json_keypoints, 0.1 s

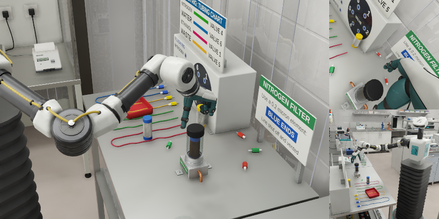R 482 -555 203, 0 0 -100, 100 -5 0, 96, tips 15 -12 123, 24 105 124, 6 106 125, -10 40 67, -21 39 60. Base. Camera -372 -1217 865, 63 59 -51, 68 -73 0
{"arm": {"points": [482.5, -555.6, 323.2, 424.4, -552.5, 203.3, 540.3, -557.9, 203.1], "thumb": [15.0, -12.3, 123.0], "index": [23.7, 105.4, 124.3], "middle": [6.1, 106.3, 125.3], "ring": [-10.2, 39.7, 66.5], "little": [-21.3, 38.9, 59.5]}, "base": [0.0, 0.0, 0.000]}

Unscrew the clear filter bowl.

{"arm": {"points": [481.9, -555.4, 319.4, 427.0, -549.8, 199.5, 536.4, -559.7, 199.2], "thumb": [15.0, -1.3, 124.0], "index": [23.7, 90.4, 125.3], "middle": [6.1, 94.3, 125.3], "ring": [-10.4, 39.9, 67.0], "little": [-21.0, 38.8, 59.3]}, "base": [0.0, 0.1, 0.000]}
